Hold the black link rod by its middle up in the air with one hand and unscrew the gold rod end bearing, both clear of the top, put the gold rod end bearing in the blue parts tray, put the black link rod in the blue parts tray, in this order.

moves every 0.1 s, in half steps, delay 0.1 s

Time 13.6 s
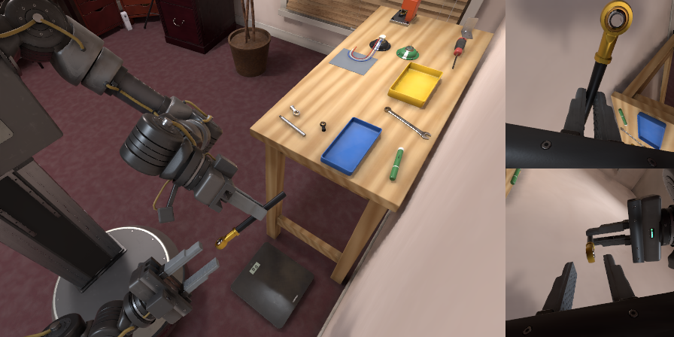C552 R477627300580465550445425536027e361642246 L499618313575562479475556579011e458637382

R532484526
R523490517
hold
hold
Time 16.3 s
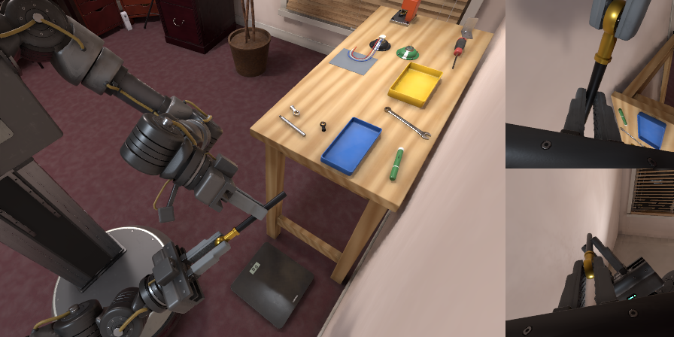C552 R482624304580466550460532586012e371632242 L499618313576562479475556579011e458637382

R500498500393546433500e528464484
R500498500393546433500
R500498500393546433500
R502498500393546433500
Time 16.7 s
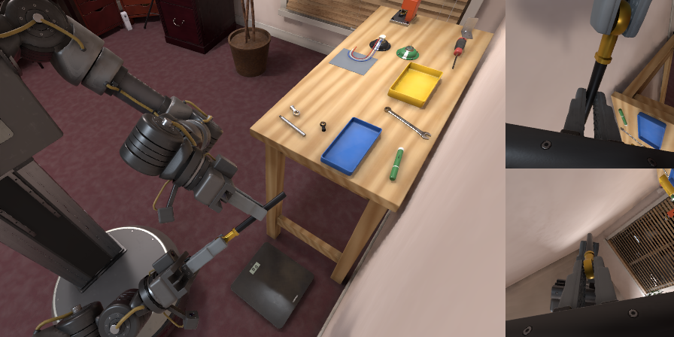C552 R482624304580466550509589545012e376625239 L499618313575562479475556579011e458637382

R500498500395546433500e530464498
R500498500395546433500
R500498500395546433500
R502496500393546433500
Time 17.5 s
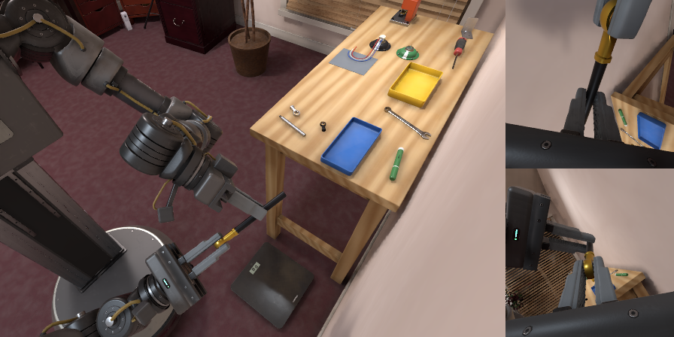C552 R482624304580466549556514418012e386612240 L499618313575562479475557579011e458637382

R500498502393544433500e511488506
R500496500395546433500
R500498500415536446500
R500498500451522469500
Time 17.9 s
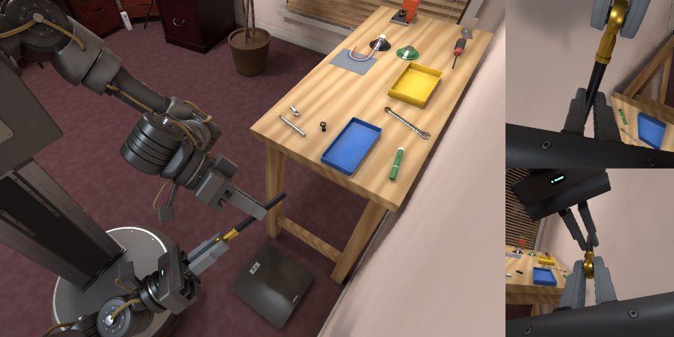C552 R482624304580466550522440423012e388610241 L499618313575562479475556579011e458637382

hold
R500498502
hold
R500498502502500500520
hold
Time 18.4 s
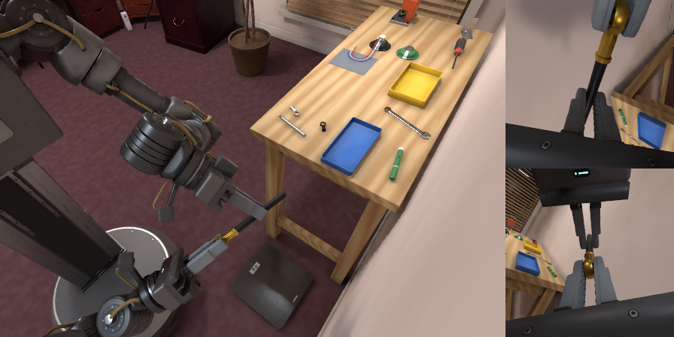C552 R482624304580466550517434427012e389609241 L499618313575562479475556579011e458637382

hold
hold
hold
hold
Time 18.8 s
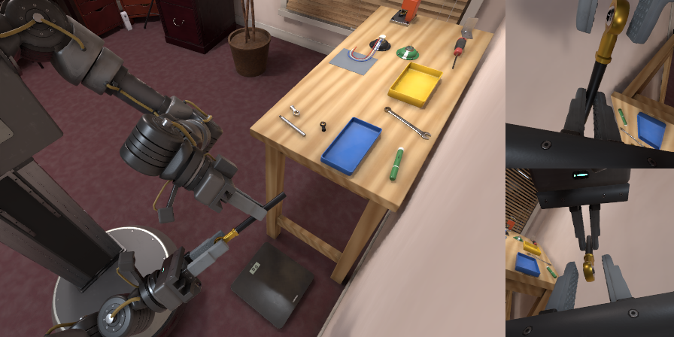C552 R483624304580466549517434427032e389609242 L499618313575562479475556579011e458636382

R500500498507498505500
R500500498538482525500
R498500500576466547500
R498500500600456564500
R498500500609454569500
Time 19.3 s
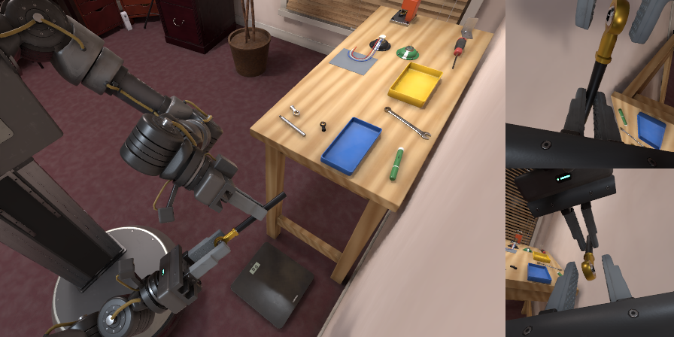C552 R483624304580466550538465415032e386613240 L499618313575562479475556579011e458637382

R500500498609454569500
R498500500609454569500
R500500498607454567500
R498500500609454569500e476530500
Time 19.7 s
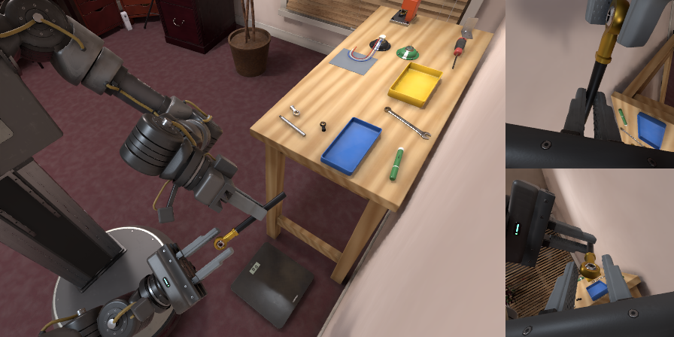C552 R483624304580466550560546435032e380620239 L499618313575562479475556579011e458636382

R500500498609454569500
R500498500609454569500
R500500500607454567500
R498500500609454569500
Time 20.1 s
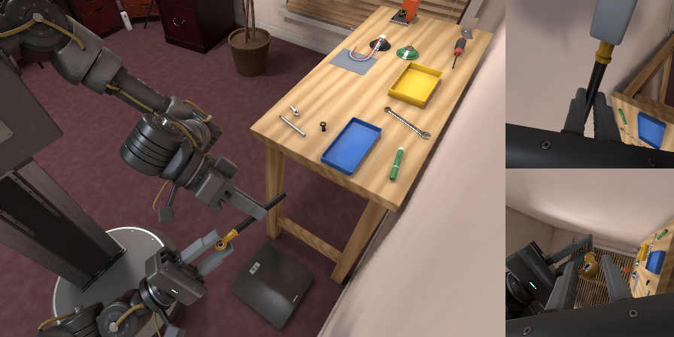C552 R483624304580466549537593505032e375626240 L499618313575562479475556579011e458636382

R498500498609454569500e475532510
R498500500609454567500
R500498500607454567500
R500500502607452567500
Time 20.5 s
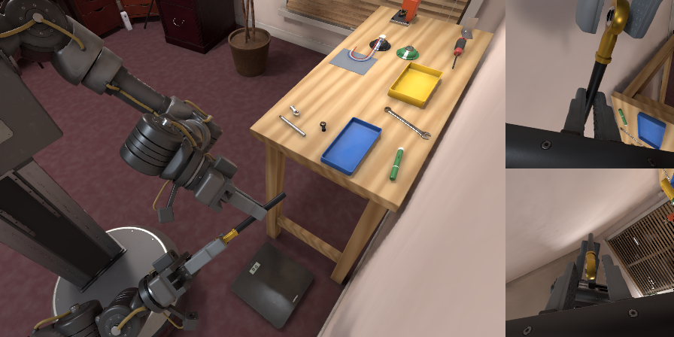C552 R482624304580466549486569571032e370633243 L499618313575562479475556579011e458637382

R500500500607454567500
R498502500609454569500e479530525
R498500500609454569500
R498498500609454567500
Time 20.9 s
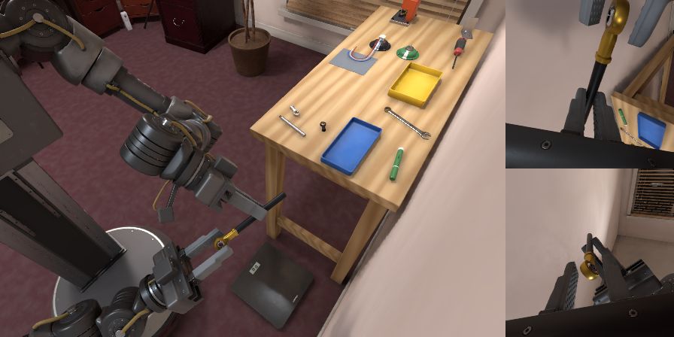C552 R482624304580466549446494584032e366639248 L499618313575562479475556579011e458637382

R500498500609452569500
R500498500607454567500
R500500500609454569500e491520534
R498500500607454567500
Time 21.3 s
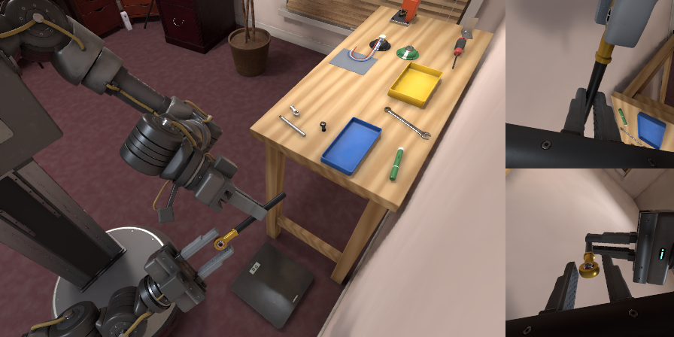C552 R483624304580466549446423534032e364644255 L499618313575562479475556579011e458637382

R500500500609454569500
R500500500609454567500
R500500502609454567500
R498500500602456564500
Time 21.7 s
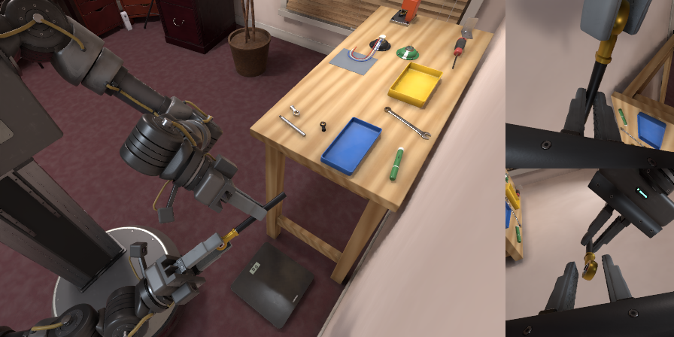C552 R483624304580466549487410458032e363647263 L499618313575562479475556579011e458637382

R500500500569470544500
hold
hold
hold
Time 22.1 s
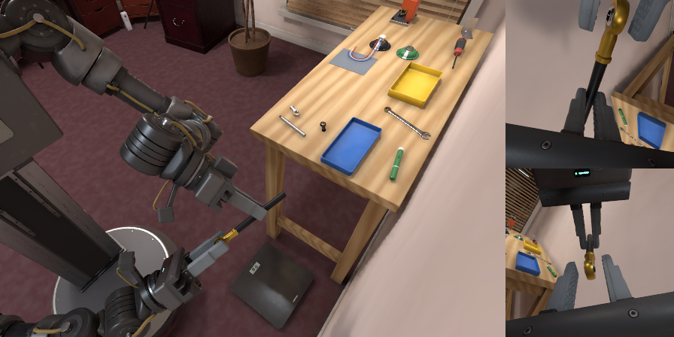C552 R483624304580466550517434427032e363648267 L499618313575562479475556579011e458637382

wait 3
R498500498
hold
R498500500
hold
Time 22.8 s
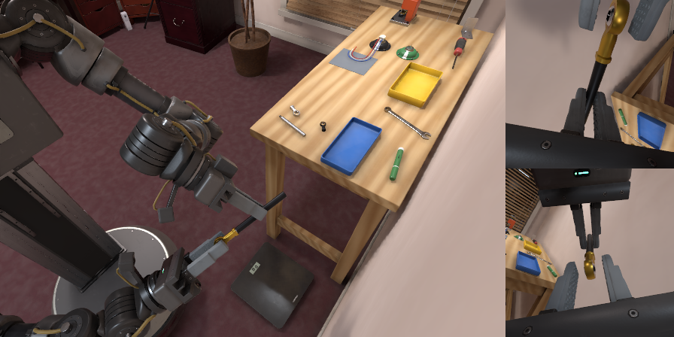C552 R482624304580466550517434427032e363648267 L499618313575562479475556579011e458637382

hold
R500500500500500500468
hold
hold
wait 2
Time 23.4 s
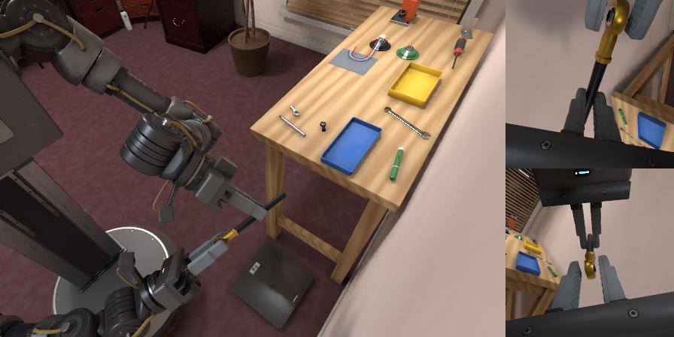C552 R482624304580466550517434427012e363648267 L499618313575562479475556579011e458637382

hold
R498500500480508487500
R498500500442524462500e499494468
R498500500409540443500
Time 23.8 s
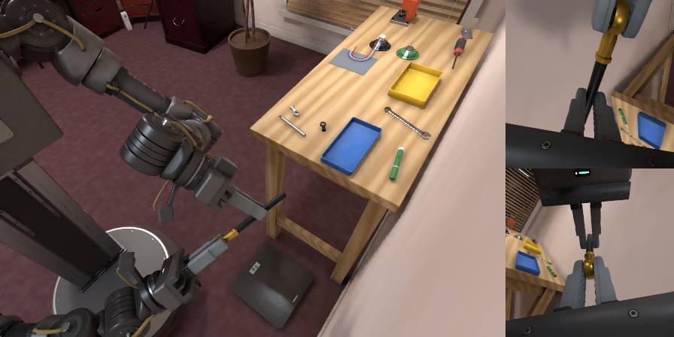C552 R482624304580466550511427432012e363648265 L499618313575562479475556579011e458637382

R498498500393546433500
R500498500391546433500
R500500500391544431500
R500500500391546431500e511476452
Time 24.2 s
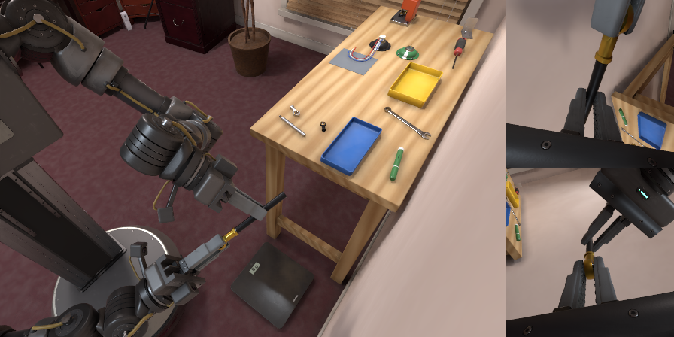C552 R482624304580466549463407497012e363645257 L499618313575562479475556579011e458637382

R498500500391546433500
R498498500391546431500
R498498500391544433500
R500500500391544433500
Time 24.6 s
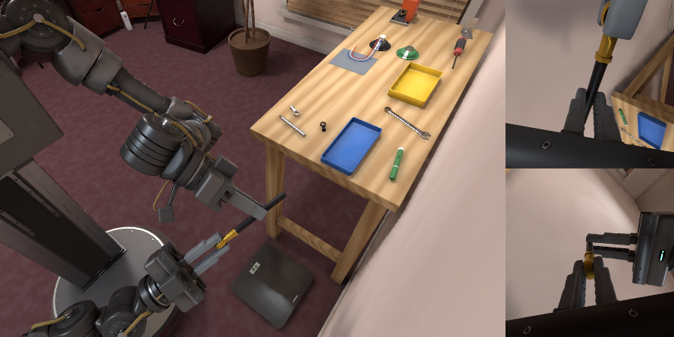C552 R482624304580466549440455566012e366640249 L499618313576562479475556579011e458637382

R500500500393546433500
R500500500391546431500e522466470
R500498500391546431500
R500498500389546432500
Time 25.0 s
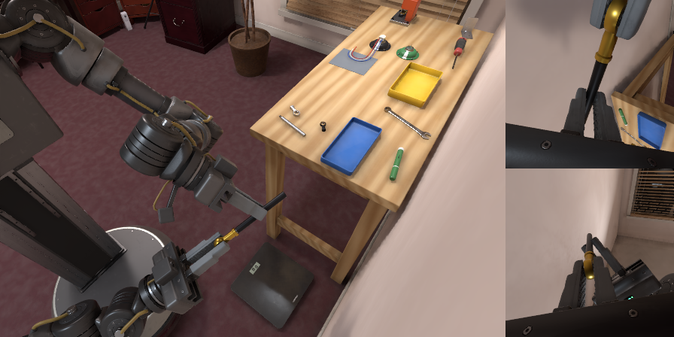C552 R482624304580466549462536585012e369634243 L499618313576562479475556579011e458636382

R500500500391546431500
R500500500393546431500
R500500500391546431500e528464486
R500498500391546431500
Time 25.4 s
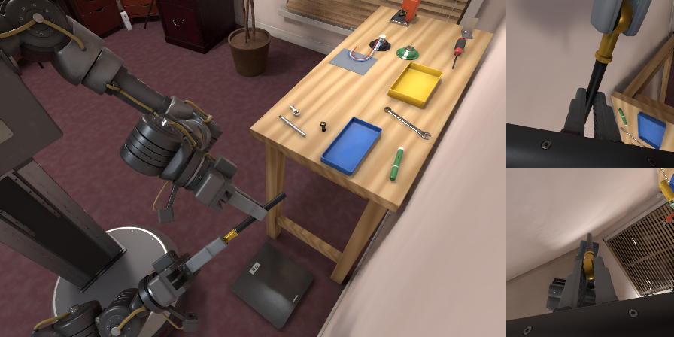C552 R482624304580466550513590540012e374628240 L499618313576562480475556579011e458636382

R498498500393546431500
R498498500393546431500
R498498500391546431500e530462498
R500498500391546431500
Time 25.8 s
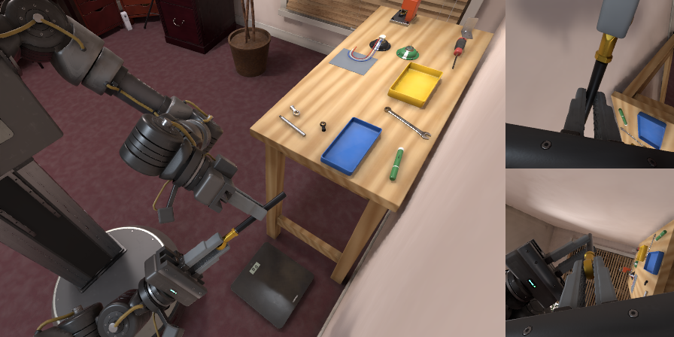C552 R482624304580466549554577465012e379621238 L499618313576562479475556579011e458636382

R500498500393546431500
R498500500393546431500
R498498498391546431500e529466506
R498498498391546431500
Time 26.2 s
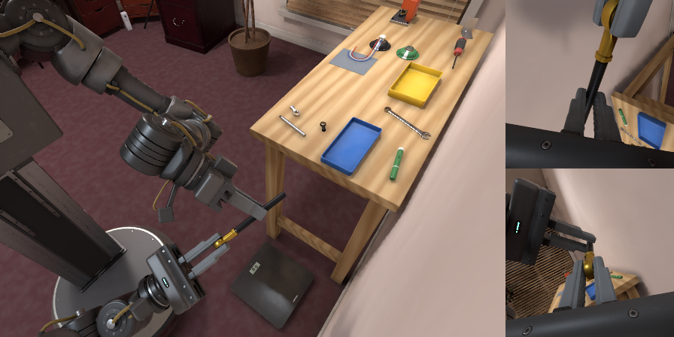C552 R482624304580466549554506416012e384615239 L499618313575562479475556579011e458636382

R498498498391546431500
R498500498413536444500
R498500500451522469500 L500500502500500500500
hold
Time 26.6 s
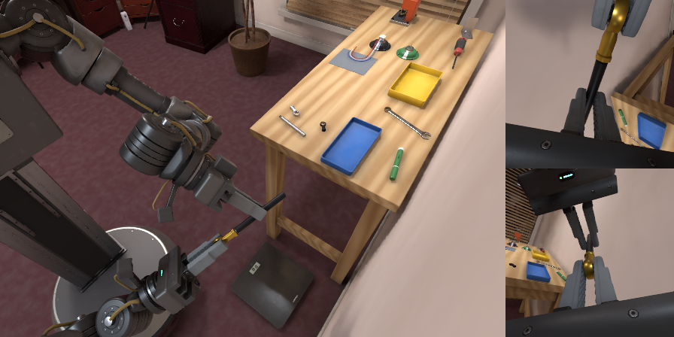C552 R482624304580466550519436426012e388610240 L499618313575562479475556579011e458637382

hold
hold
R498500498502500500520
hold
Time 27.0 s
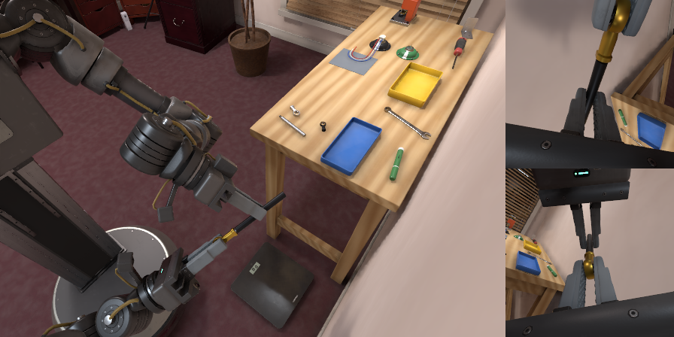C552 R482624304580466549517434427012e388610240 L499618313575563479475556579011e458637382

hold
hold
R500498500507496503500
R500498500540482524500e495506497
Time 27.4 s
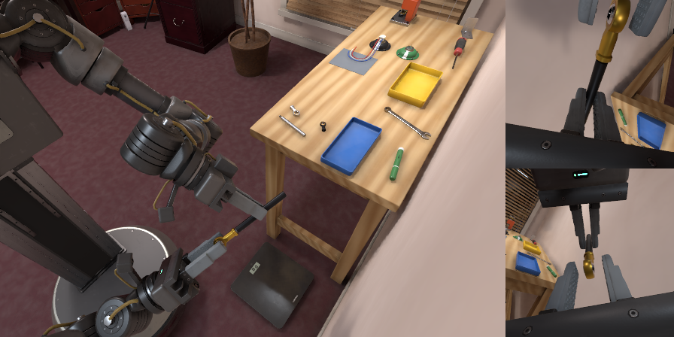C552 R482624304580466549518435426032e387611240 L499618313575562479475556579011e458637382

R500500500576466547500
R498502500600456564500
R498500500609454569500
R498498500609454569500e475530494
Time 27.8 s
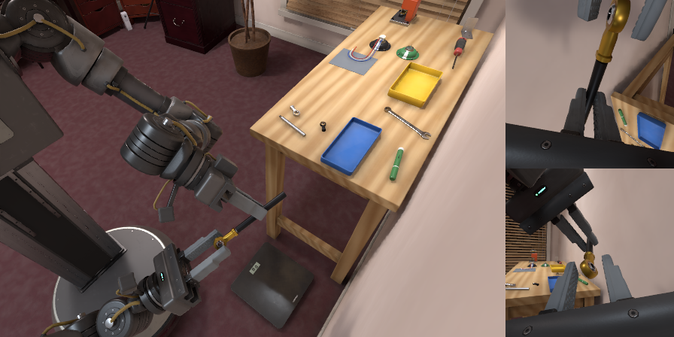C552 R482624304580466550551496414032e384615239 L499618313575562479475556579011e458637382

R500500500609454569500 L500498500
R500500500607454567500
R500500500607454567500
R500500500609454569500
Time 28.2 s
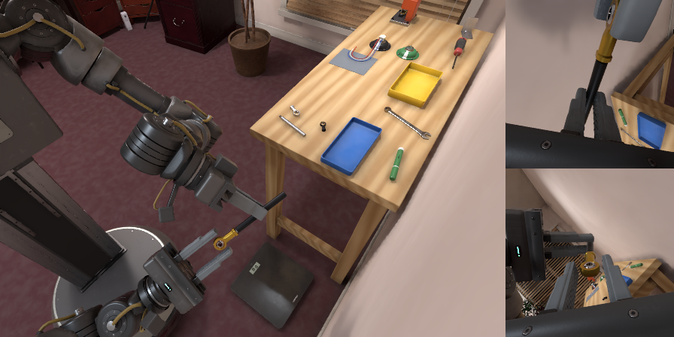C552 R482624304580466549556571458032e378622238 L499618313575562479475556579011e458637382

R498500500609454569500e476532504
R498500500609454569500
R500500500607454567500
R500500500609452569500
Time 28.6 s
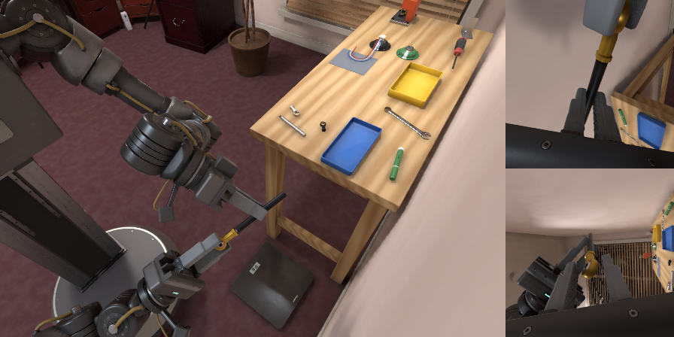C552 R482624304580466549519593532032e374628240 L499618313575562479475556579011e458637382

R500500500609452569500
R498500500609454567500e478530517
R498500500609454569500
R500498500607454567500
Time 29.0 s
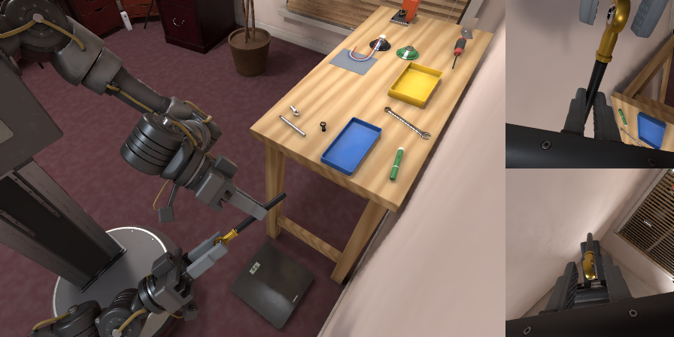C552 R482624304580466549467544584032e369634243 L499618313575562479475556579011e458637382

R500500500607454569500
R500500502607454567500
R498500500607454567500
R500498500609454569500
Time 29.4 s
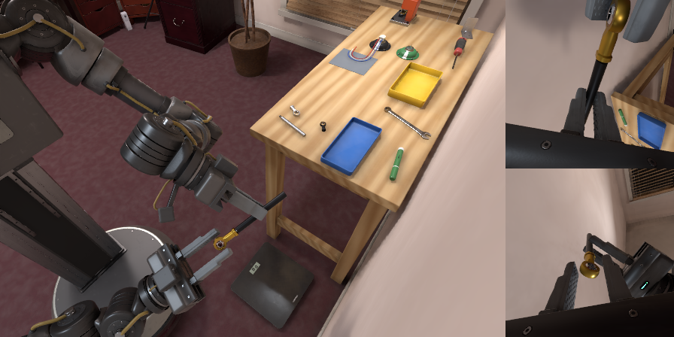C552 R482624304580466550440463571032e365641249 L499618313575562479475556579011e458637382

R500498500609454569500e489522532
R500500500609454567500
R500500500607454567500
R500500500609454569500
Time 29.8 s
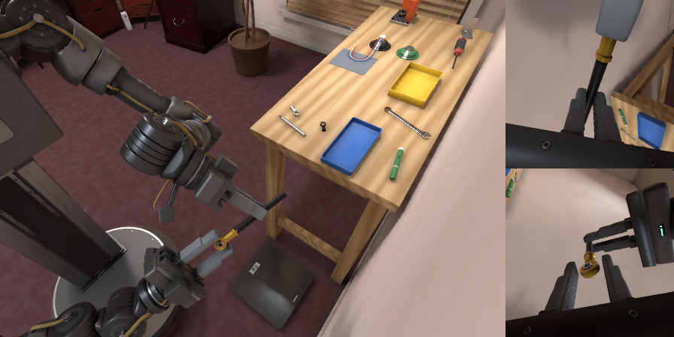C552 R482624304580466549458409505032e363645256 L499618313575562479475556579011e458637382

R500498500609454569500
R498500502609454569500e496512543
R500500502600456562500
R500500500569470542500
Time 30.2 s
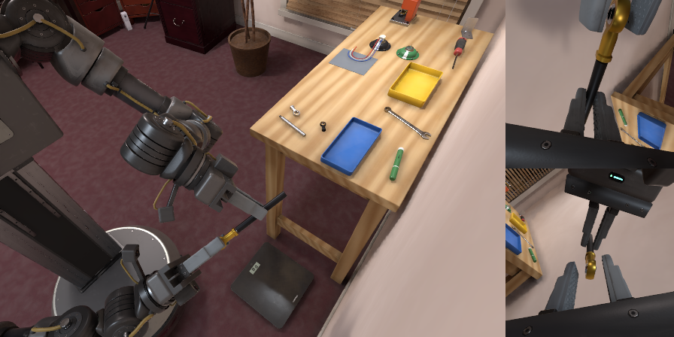C552 R482624304580466550507423437032e362647264 L499618313575562479475556579011e458637382

hold
hold
hold
R498500500500500500468
hold
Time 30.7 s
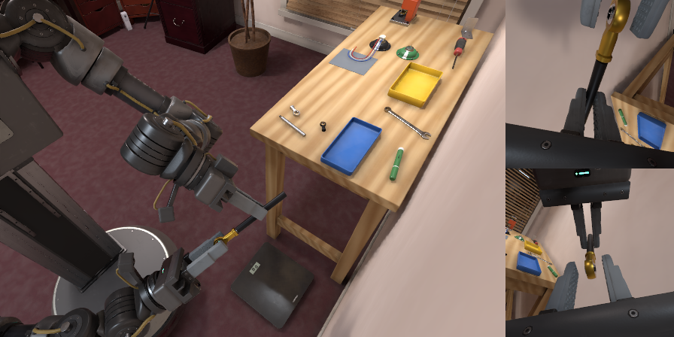C552 R482624304580466550517434427032e363648266 L499618313575562479475556579011e458637382

R500500500
hold
hold
hold
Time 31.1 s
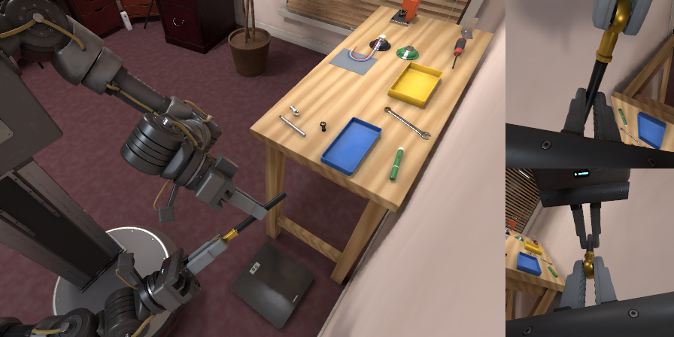C552 R482624304580466550517434427012e363648266 L499618313575562479475556579011e458637382

R500500500493504495500
R500500500460518476500
R500500500422534451500
R500500500398544436500
R500500500391546433500e505484451
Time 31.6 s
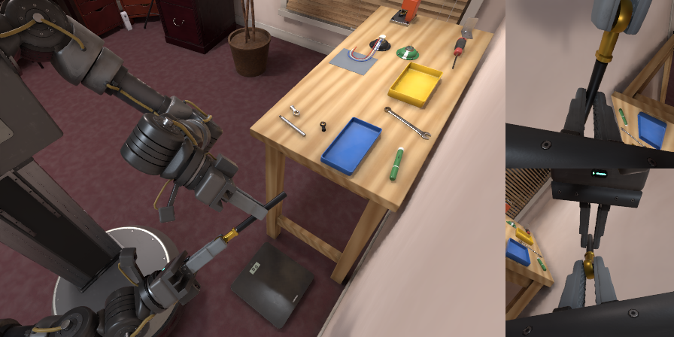C552 R482624304580466549493413451012e363647262 L499618313575562479475556579011e458637382

R498498500393546433500
R498498500391546431500
R498498500391546431500
R500498500391546431500
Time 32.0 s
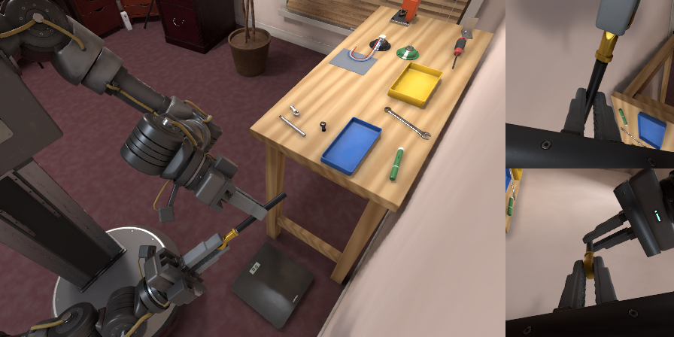C552 R482624304580466549449418526012e364643253 L499618313575562479475556579011e458637382

R500500500391546433500e516472459
R500500500391546431500
R500500500393544433500
R500498500391544433500
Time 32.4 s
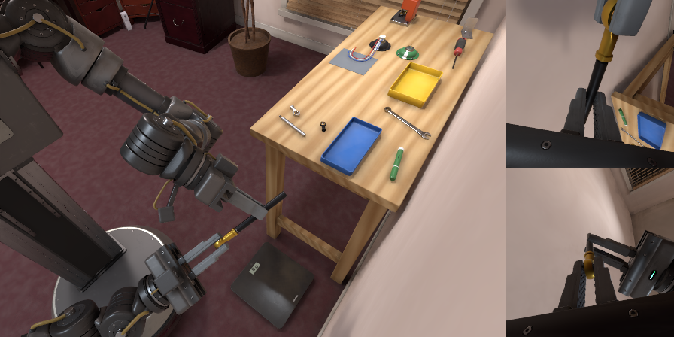C552 R482624304580466549444485581012e367638246 L499618313575562479475556579011e458637382

R500498500391546433500
R498498500391546431500e522466474
R500500500393546431500
R500498500393546431500
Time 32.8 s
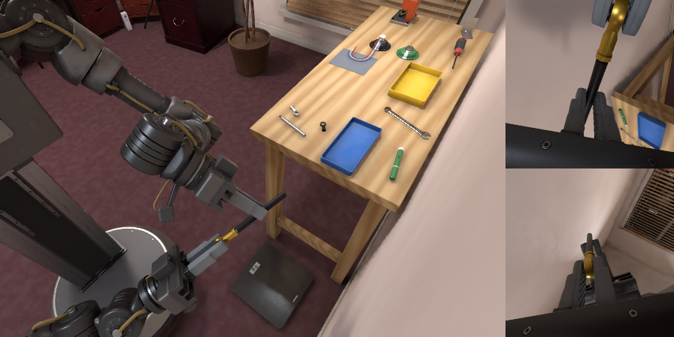C552 R482624304580466549480563575012e371632242 L499618313575562479475556579011e458637382

R500500500393546433500
R500498500391546433500e528462484
R500498500393546433500
R500498500393546431500
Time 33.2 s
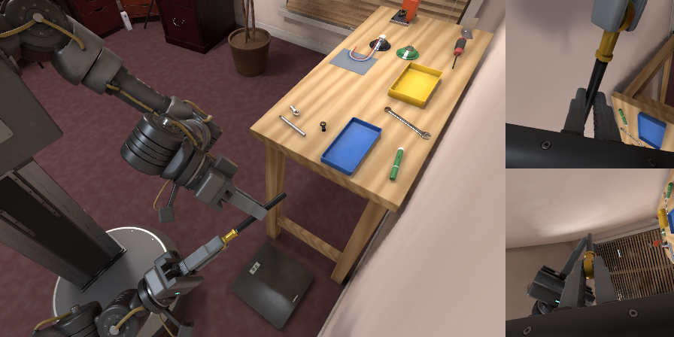C552 R482624304580466550532594512012e376625239 L499618313575562479475556579011e458637382

R500498502391546431500
R500498500391546431500e532462499
R498498500391546431500
R498500500391546431500
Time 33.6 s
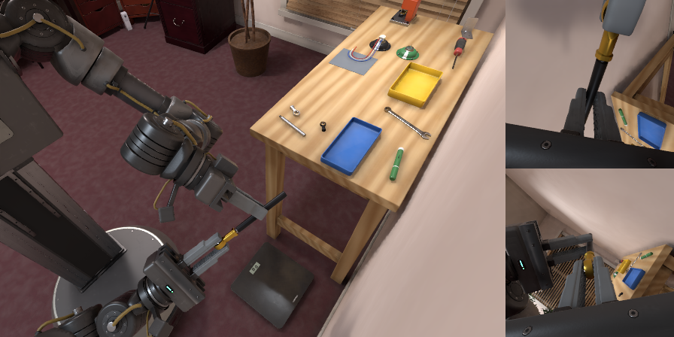C552 R482624304580466549559554441012e381619238 L499618313575562479475556579011e458637382

R498500500393546431500
R498500500393544431500e528468510
R498498500391546431500
R498498498398544436500
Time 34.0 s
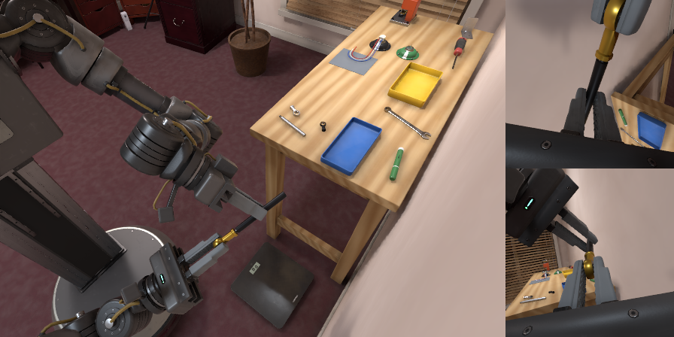C552 R482625304580466549542474413012e386613240 L499618313575562479475556579011e458637382

R498500498431530456500
hold
R498500500493502495500
hold
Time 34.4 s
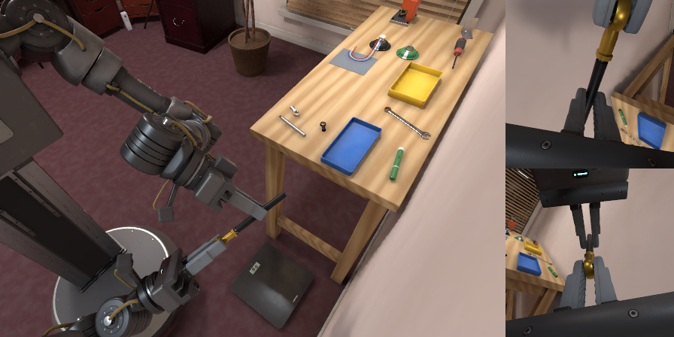C552 R482625304580466550517434427012e388610240 L499618313575562479475556579011e458637382

hold
R498500500502500500520
hold
hold
hold
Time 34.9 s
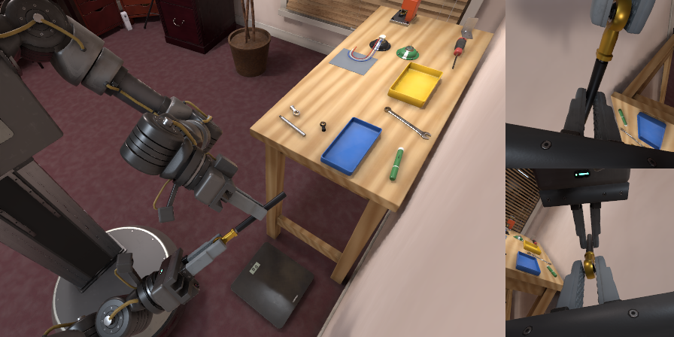C552 R481625304580466549517434427030e388611240 L499618313575562479475556579011e458637382

hold
hold
R500498500520490513500
R500500500558474538500
R500500500591460557500
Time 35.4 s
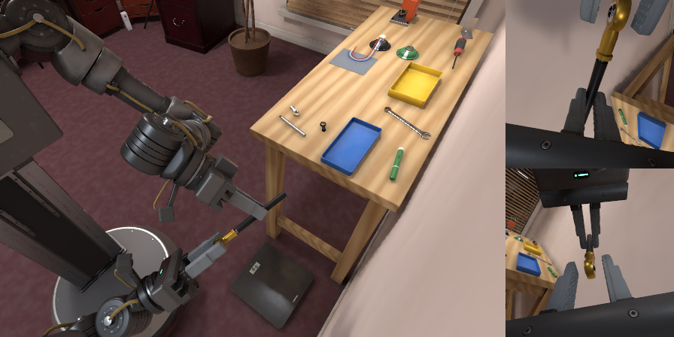C552 R482624304580466550523441423032e387612240 L499618313575562479475556579011e458637382

R498500498607456567500
R498498500609454569500
R500500498607454567500
R500500500609452567500
